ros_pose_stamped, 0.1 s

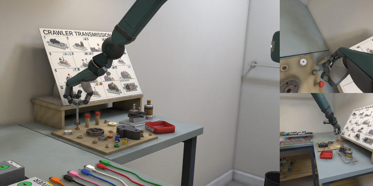R 752 103 92, 5 -7 -100, 97 23 3, 0, tips 17 37 106, 19 53 107, 7 43 70. Base. Camera 125 1036 336, 39 -91 -17, -92 -40 5
pose: {position: {x: 0.7524, y: 0.1030, z: 0.0924}, orientation: {x: 0.620, y: 0.783, z: -0.011, w: 0.041}}
gripper: {position: 0.0000}
thumb: {thumb_x: 0.0174, thumb_y: 0.0371, thumb_z: 0.1060}
index: {index_x: 0.0190, index_y: 0.0531, index_z: 0.1075}
middle: {middle_x: 0.0066, middle_y: 0.0433, middle_z: 0.0700}
base: {forward: 0.0000, left: 0.0000, turn_left: 0.000}

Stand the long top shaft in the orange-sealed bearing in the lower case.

pose: {position: {x: 0.7524, y: 0.1032, z: 0.1033}, orientation: {x: 0.620, y: 0.783, z: -0.012, w: 0.041}}
thumb: {thumb_x: 0.0174, thumb_y: 0.0401, thumb_z: 0.1050}
index: {index_x: 0.0190, index_y: 0.0501, index_z: 0.1065}
middle: {middle_x: 0.0066, middle_y: 0.0433, middle_z: 0.0670}
base: {forward: 0.0002, left: 0.0000, turn_left: 0.000}
